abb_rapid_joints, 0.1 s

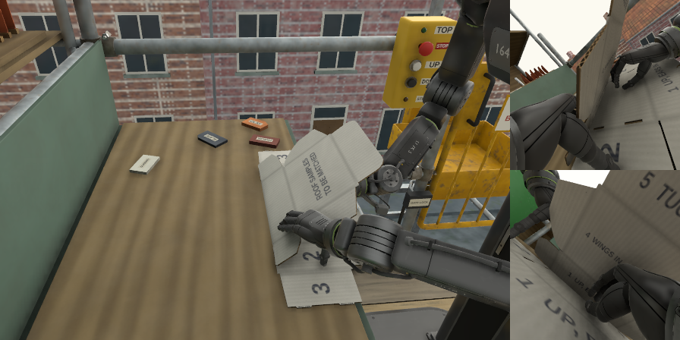R joints -15 23 -37 89 -120 -41 136, 411 -129 35, 81 10 -58, 58 7 81, 7, tips 14 33 103, 18 52 105, 3 53 105, -11 54 102, -23 55 92. L joints 9 21 -37 93 59 -40 -40, 441 6 47, 11 -33 -94, -50 80 -34, 81, tips 13 11 103, 16 -91 103, 3 -89 105, -11 -90 102, -23 -87 86. Torso joints 841. Base. Camera 605 507 559, -10 -83 -56, -99 11 1
T_ROB_R: MoveAbsJ [-15.2,22.9,-36.7,88.8,-119.7,-40.7,136.3], vmax, fine, tool0;
T_ROB_R: g_MoveTo 6.8;
T_ROB_R: Set_thumb [14.2,33.4,102.6];
T_ROB_R: Set_index [17.6,52.5,105.4];
T_ROB_R: Set_middle [3.3,53.1,105.0];
T_ROB_R: Set_ring [-10.9,53.6,102.0];
T_ROB_R: Set_little [-23.1,55.0,91.7];
T_ROB_L: MoveAbsJ [9.5,21.0,-36.9,92.7,59.0,-40.0,-40.1], vmax, fine, tool0;
T_ROB_L: g_MoveTo 80.6;
T_ROB_L: Set_thumb [12.8,10.8,103.1];
T_ROB_L: Set_index [16.0,-90.7,103.5];
T_ROB_L: Set_middle [3.3,-89.5,105.4];
T_ROB_L: Set_ring [-10.5,-90.3,102.2];
T_ROB_L: Set_little [-23.4,-86.7,86.4];
Set_torso [841.4];
Set_base [0.0,0.0,0.0];

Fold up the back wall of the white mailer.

T_ROB_R: MoveAbsJ [-15.0,23.0,-37.1,87.6,-120.0,-41.1,136.9], vmax, fine, tool0;
T_ROB_R: g_MoveTo 46.7;
T_ROB_R: Set_thumb [8.5,-6.0,103.6];
T_ROB_R: Set_index [17.4,52.3,105.9];
T_ROB_R: Set_middle [3.3,52.3,105.6];
T_ROB_R: Set_ring [-10.9,53.5,102.0];
T_ROB_R: Set_little [-23.0,54.9,91.7];
T_ROB_L: MoveAbsJ [9.8,20.4,-37.4,91.2,58.5,-40.3,-40.2], vmax, fine, tool0;
T_ROB_L: g_MoveTo 73.1;
T_ROB_L: Set_thumb [13.3,10.1,103.8];
T_ROB_L: Set_index [19.7,-84.4,105.5];
T_ROB_L: Set_middle [3.4,-89.2,105.3];
T_ROB_L: Set_ring [-10.5,-90.3,102.3];
T_ROB_L: Set_little [-23.7,-87.5,85.2];
Set_torso [839.9];
Set_base [0.0,-0.1,0.0];
